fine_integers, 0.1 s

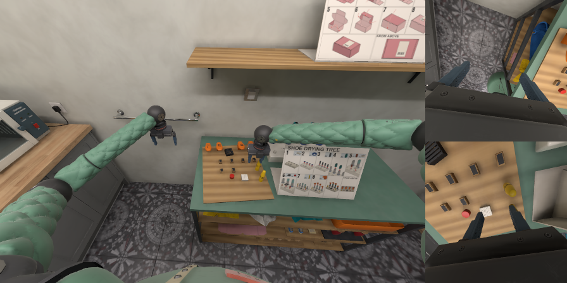R 697 -208 955, 0 -1 -100, 4 -100 1, 56. L 760 330 1006, 0 0 -100, 6 -100 0, 110. Base. Camera 147 6 1637, 71 4 -70, 6 -100 0
69712,-20785,95527,31341,559,52,5573,75959,32974,100568,31388,941,-49,11000,0,0,0

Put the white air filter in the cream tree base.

67154,-18003,91900,31433,919,16,5573,75958,32973,100567,31387,942,-52,11000,-1,1,0
